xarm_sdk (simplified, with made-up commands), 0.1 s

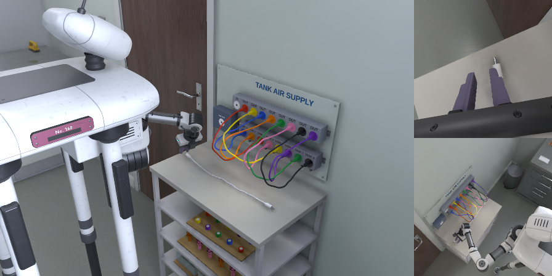R 670 274 51, 10 51 -85, 98 -19 0, 22. Base. Camera -256 -932 924, 59 66 -47, 75 -66 0
arm.set_servo_cartesian([670.4, 273.6, 50.8, 179.9, -31.3, 79.1])
arm.set_gripper_position(170)
base.move(0.0, 0.0, 0.0)

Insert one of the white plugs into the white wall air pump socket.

arm.set_servo_cartesian([688.8, 274.2, 47.8, 179.8, -31.3, 79.4])
base.move(0.1, 0.0, 0.0)
